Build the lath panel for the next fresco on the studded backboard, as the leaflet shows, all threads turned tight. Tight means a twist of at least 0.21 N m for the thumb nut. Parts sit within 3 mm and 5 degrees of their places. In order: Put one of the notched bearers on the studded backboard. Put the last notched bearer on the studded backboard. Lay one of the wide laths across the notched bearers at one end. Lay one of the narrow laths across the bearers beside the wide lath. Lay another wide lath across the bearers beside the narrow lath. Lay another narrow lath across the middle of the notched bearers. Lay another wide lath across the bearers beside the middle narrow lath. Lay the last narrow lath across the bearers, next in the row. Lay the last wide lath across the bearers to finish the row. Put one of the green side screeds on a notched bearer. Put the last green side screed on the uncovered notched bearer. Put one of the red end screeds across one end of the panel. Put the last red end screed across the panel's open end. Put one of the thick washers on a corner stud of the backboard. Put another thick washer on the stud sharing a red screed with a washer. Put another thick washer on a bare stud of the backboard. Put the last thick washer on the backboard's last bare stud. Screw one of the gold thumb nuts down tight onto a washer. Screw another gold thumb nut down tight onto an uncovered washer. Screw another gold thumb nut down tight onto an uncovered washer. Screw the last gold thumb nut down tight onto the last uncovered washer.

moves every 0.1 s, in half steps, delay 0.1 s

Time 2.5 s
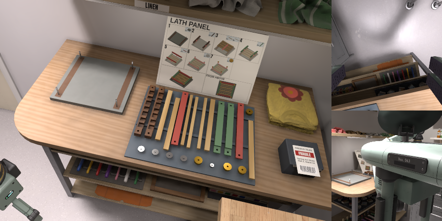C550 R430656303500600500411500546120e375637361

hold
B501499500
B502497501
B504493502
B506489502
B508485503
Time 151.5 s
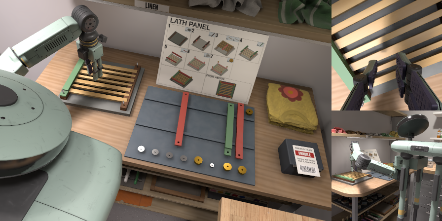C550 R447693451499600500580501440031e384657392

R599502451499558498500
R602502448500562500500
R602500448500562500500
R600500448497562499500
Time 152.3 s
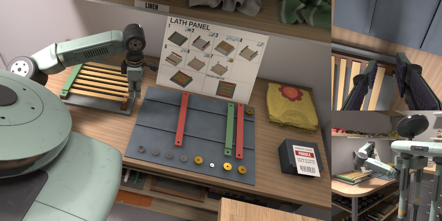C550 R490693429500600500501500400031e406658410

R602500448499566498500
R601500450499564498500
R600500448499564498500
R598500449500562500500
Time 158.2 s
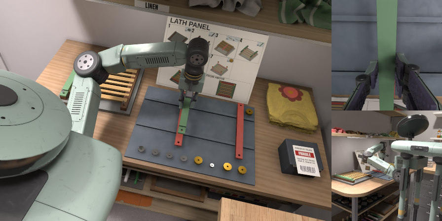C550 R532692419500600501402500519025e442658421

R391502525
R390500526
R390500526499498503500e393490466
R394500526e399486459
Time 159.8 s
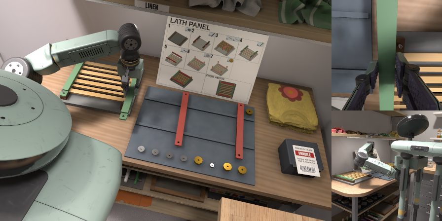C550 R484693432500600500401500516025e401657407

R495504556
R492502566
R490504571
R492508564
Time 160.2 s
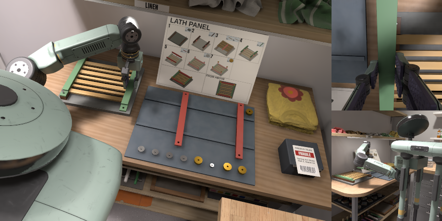C550 R483693443500600499401500516025e403659409

R495512552
R498514533
R500514515
R500508506
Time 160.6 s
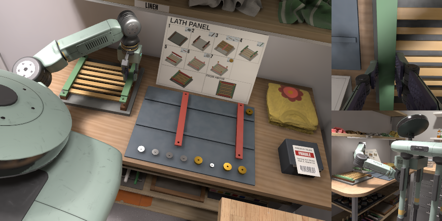C550 R482696454500600499401500516025e406661412

hold
R502500499
hold
hold
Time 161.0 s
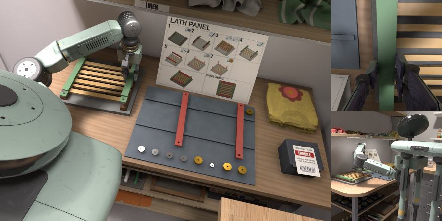C550 R482697455500600500401500516025e406661412

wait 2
R500502500
R498506501
R498510501
R500510500
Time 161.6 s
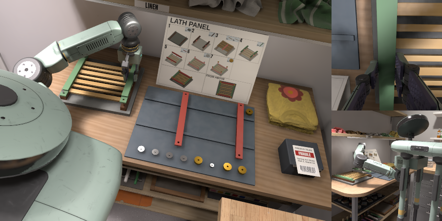C550 R482698455500600500401500516025e406662412

R500512500
R500512500
R500512500
R500510500
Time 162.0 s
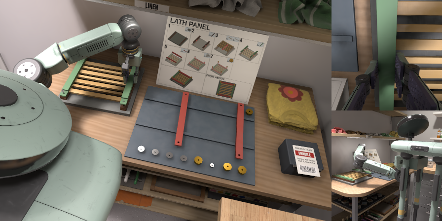C550 R482700455500600500401500516025e406663412

R500510500
R500512500
R500514500
R500512500
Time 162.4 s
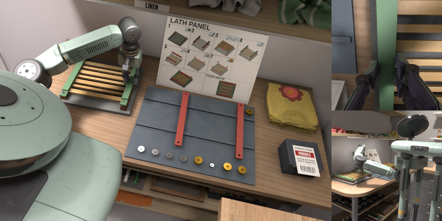C550 R482703455500600499401500516026e405664413

R500512500
R500500500500500500500
hold
hold
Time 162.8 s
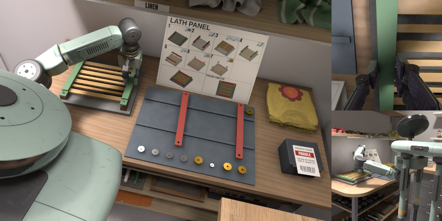C550 R482703455500600500401500516025e405664413

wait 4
R500502500
R498504501500502500500
hold
R500504500500500500500
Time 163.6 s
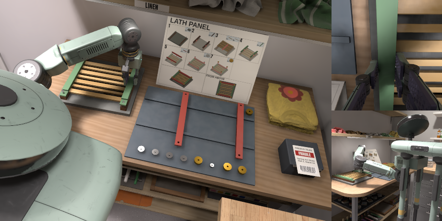C550 R482703455500600500401500517025e405664412

hold
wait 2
R502500499
hold
hold
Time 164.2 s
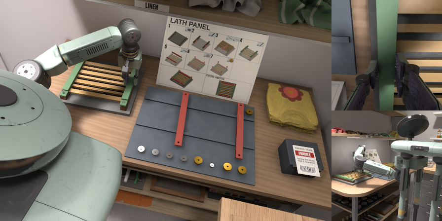C550 R482703455500600501401500516025e405664412

R499502498
R497502499
hold
R498500501
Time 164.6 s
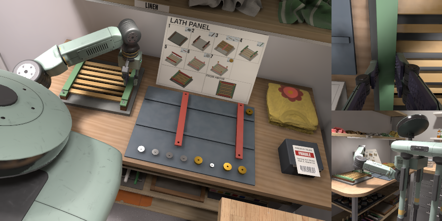C550 R482704455500600501401500517025e405665412

R498504501
R500508500
R500512500
R502512499
hold
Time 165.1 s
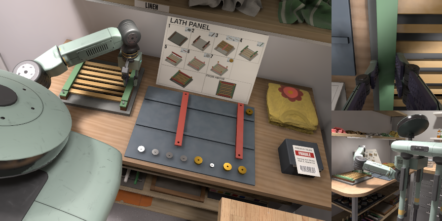C550 R482705455500600501401500517026e404665412

hold
R500500500
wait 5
R500500500498500501510
R500500500498500501508
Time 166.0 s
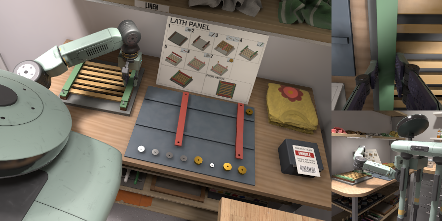C550 R482705455500600501401500517026e404665412

hold
hold
hold
hold
R500486500
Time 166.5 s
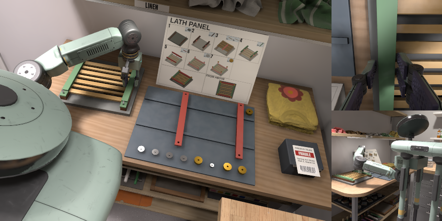C550 R482705455500600500401500517034e405665413

R502470499
R514454492
R529448482
R552456464
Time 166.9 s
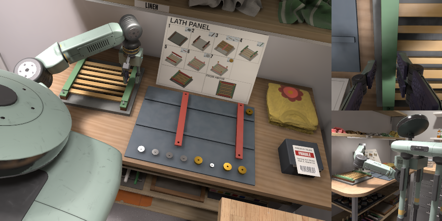C550 R483698453500600500401500517034e406662412

R573472451
R588488440500502500500
R593496438
R592500439
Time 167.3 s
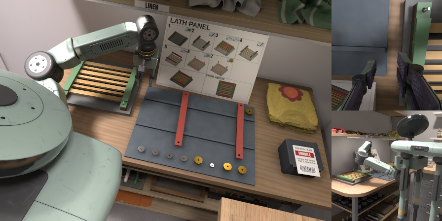C550 R500693443500600500402500517034e416657415

R592502439
R593502436
R593500436499502498500
R592500439
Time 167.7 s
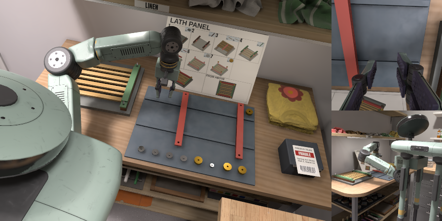C550 R519693429499600500402499517034e431654418

R595500437e584482500
R595500437
R591500437
R589500438500502500500
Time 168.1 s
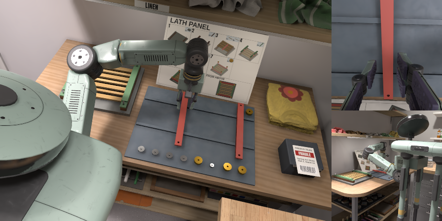C550 R540693416500600500402500518034e449650418

R593500436
R592500439
R592500439501500497500
R593500438501502497500
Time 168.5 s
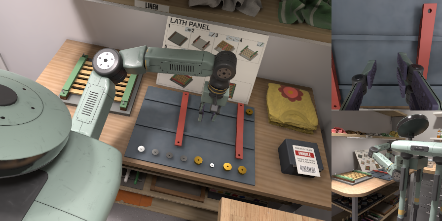C550 R562693401499600500402499519034e475649413

R592500439
R587500443
R579502446
R566506456
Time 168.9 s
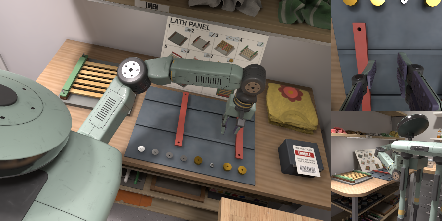C550 R579693389499600500402499520034e490650407

R553510465
R537514479
R523514486
R508508494
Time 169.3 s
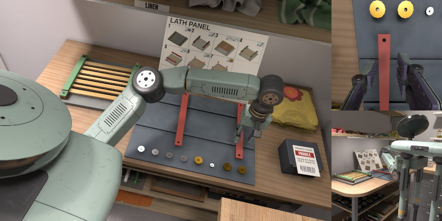C550 R589695382499600500402499520034e503652399

hold
R500500500
hold
R501500502500500500503
R502504514
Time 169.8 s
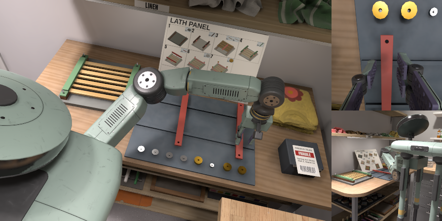C550 R589696382500600500402500520034e503653399

R506510530
R511516547
R514522561
R514528572
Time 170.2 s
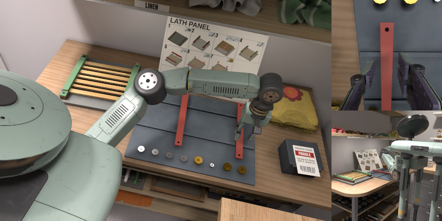C550 R591698390500600500402500520037e503654399

R515534574
R512542562
R510544539
R505536522
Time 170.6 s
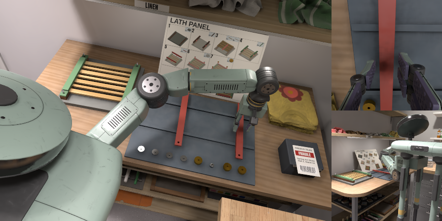C550 R594707404500600500402500520037e505661401

R502526510
R501514502
hold
hold
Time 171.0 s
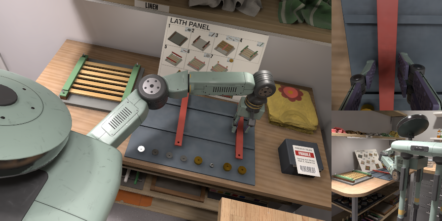C550 R594711405500600500402500520037e505663402

R500498500500500500478
hold
hold
R500500500
hold
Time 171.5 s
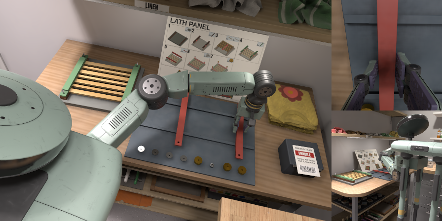C550 R594710405500600500402500520026e505663402

hold
hold
hold
R500486500
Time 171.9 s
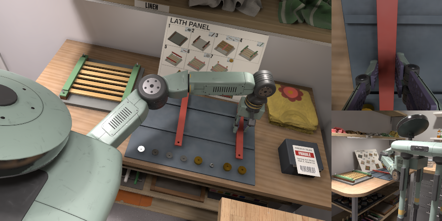C550 R594710405500600500402500520026e505663402

R498468501
R494448500499496498500
R486436502500490500500
R459436510500480500500
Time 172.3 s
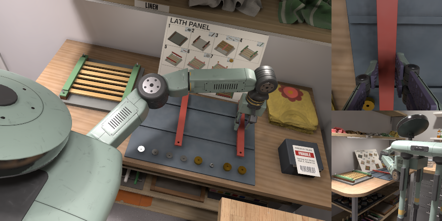C550 R594704406500600500402500519025e505660401

R431444515500472500500e434454529
R406464523500466500500
R395486523498464501500
R391498523496462502500e391490551
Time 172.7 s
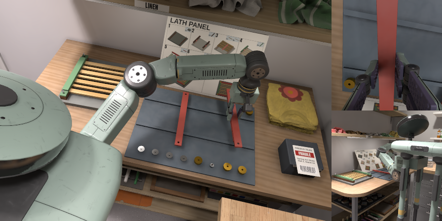C550 R578693409501600501400501497025e486650409

R385500525499460503500e392504548
R388500527499458503500
R390502526498456501500
R389500524498454501500e393510524
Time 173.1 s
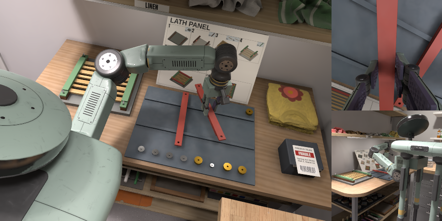C550 R557693414501600501404501471025e468650416

R387500525499454503500e395518519
R390502526499456503500e394506505
R388502527498456501500
R387500525498454501500
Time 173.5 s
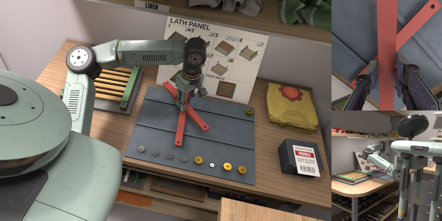C550 R530693420501600501421501438025e439651418

R389500524498456501500
R391500525499458503500
R390500526499458503500
R390500526501460502500
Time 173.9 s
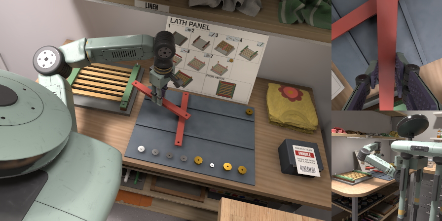C550 R507693425500600500445500416025e416650412

R391500523500462500500
R395500523498464501500
R401502523498468501500
R419500518501476502500
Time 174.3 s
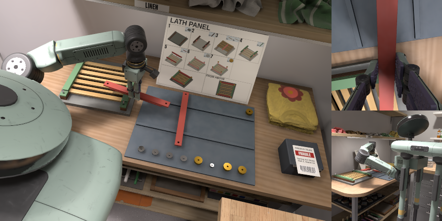C550 R487693429501600500467500405025e402652405

R434500514501482502500
R453500511501488502500
R471502508500492500500
R486500503
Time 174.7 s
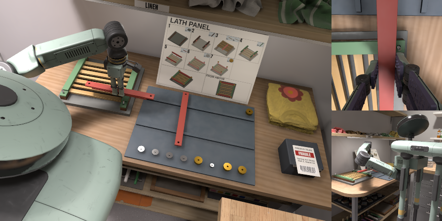C550 R472693432500600500481501402025e391653397

hold
R500500500
hold
R498500501
R487500499
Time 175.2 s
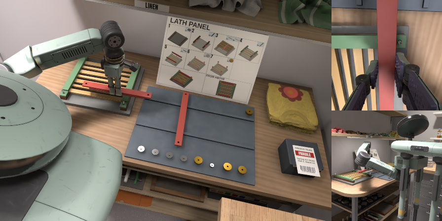C550 R470693433500600501483501401025e390654397

R473500498
R457502496
R443504493
R432504491
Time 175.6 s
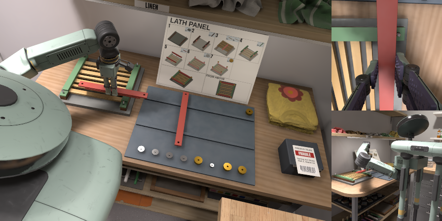C550 R463693432500600501483501401025e384656391

R428504493
R435508494
R450512494e473510466
R469514498e485498474
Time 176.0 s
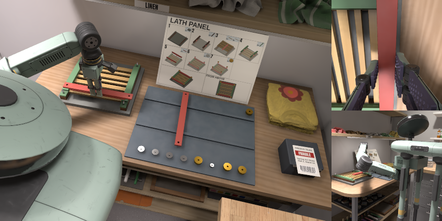C550 R450694431501600501483501401025e377660384

R483514501e492492481
Re499492492
R500502500
hold
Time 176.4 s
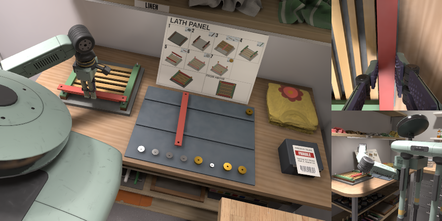C550 R446697431500600500483500401025e374660380

R500500500
hold
R500502500
R500504500
R500508500
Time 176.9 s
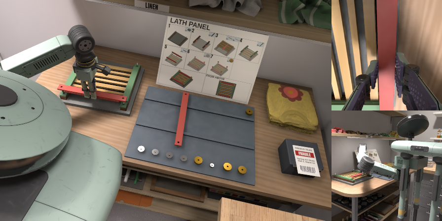C550 R446697431500600501483501401025e374660380

R500510500
R500510500
R500512500
R500512500
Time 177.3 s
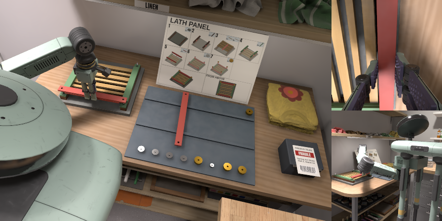C550 R446699431500600501483501401025e374661380

R500512500
R500510500
R500510500
R500512500
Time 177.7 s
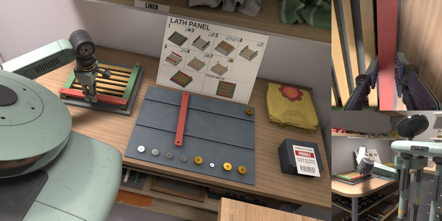C550 R446702431500600500483501401025e373662380

R500512500
R500510500
R500510500
R500512500
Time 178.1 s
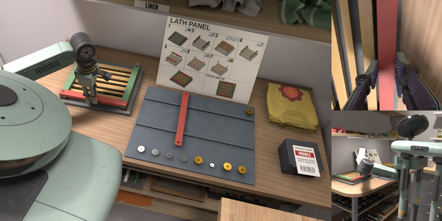C550 R446704431500600501483501401025e373663380

hold
R500500500
hold
hold
hold
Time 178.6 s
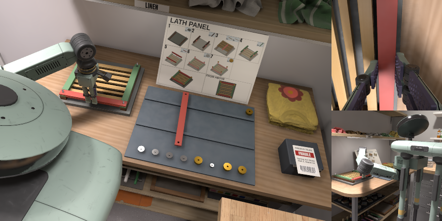C550 R446705431500600501483501401025e373663380

hold
hold
R500500500500500500510
R500500500500500500508
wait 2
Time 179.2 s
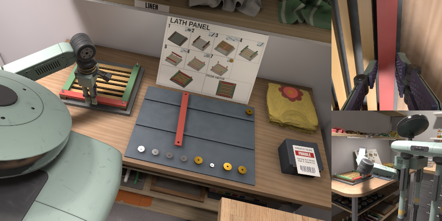C550 R446705431500600501483501401034e373663380

hold
hold
R500484500
R502468499500498500500
R515454500500490500500
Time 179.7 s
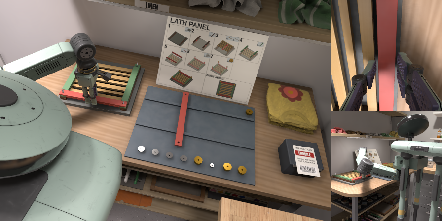C550 R446704431500600501483501401034e373663380

R534450503500482500500
R565460506498472501500
R590474509498462501500
R606488511500452500500e569460558
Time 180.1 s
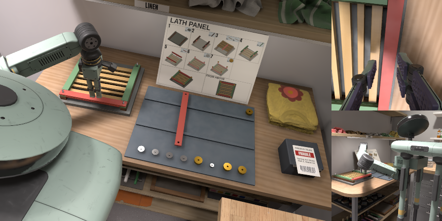C550 R453694431500600500496500400034e379655384

R609496512502448499500e573482567
R615500511502444499500e579500576
R612500510502442499500e584508574
R612502510499440498500e589504565
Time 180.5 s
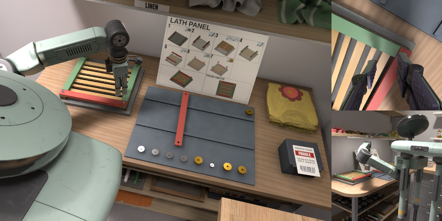C550 R476692434499600500533500405034e395649398

R613500512501440497500e593502559
R613500512502440499500e596500549
R612502510502440499500e601506545
R615502511501440497500e605510539
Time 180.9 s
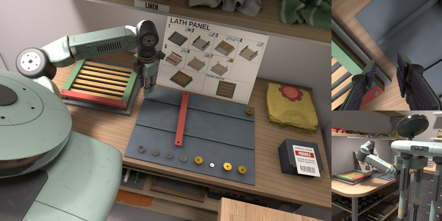C550 R500692436499600500570500428034e416649411

R613502512501444497500e604502527
R604502511502450499500
R595502511502456499500
R582504510501466497500
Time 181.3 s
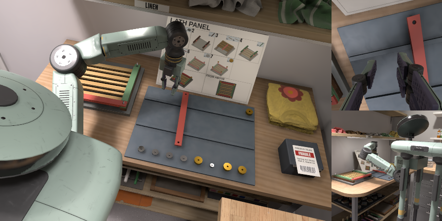C550 R524693438499600500593500462034e439649417

R563508507501476497500
R543512504502482499500
R526514505502488499500
R510510503
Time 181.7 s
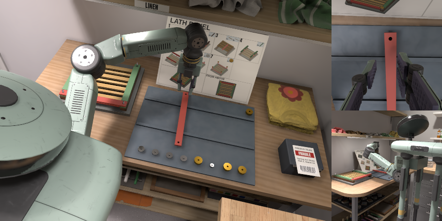C550 R539694440500600500598500482034e453649417

R503504501
hold
R500500500500500500500
R499502498500500500503
R497504486e495514509
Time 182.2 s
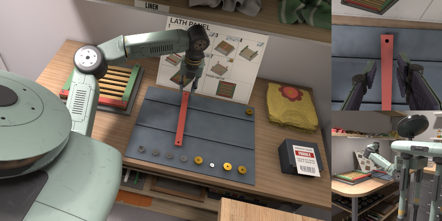C550 R540695440500600500599500485034e454649418

R495510472e488526513
R492516454e482518509
R490522439
R489528427
